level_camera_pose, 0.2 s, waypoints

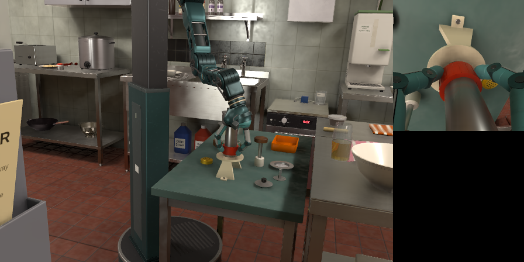R 134 387 1194, -13 98 12, -74 -18 65, 49, tips 0 -32 152, 29 17 151, -29 17 151. Base. Camera 1278, 1 26 96, 100 -3 0
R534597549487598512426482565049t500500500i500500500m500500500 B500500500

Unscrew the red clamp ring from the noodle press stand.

R533596549483598504404482523034t500513496i484491494m516491494
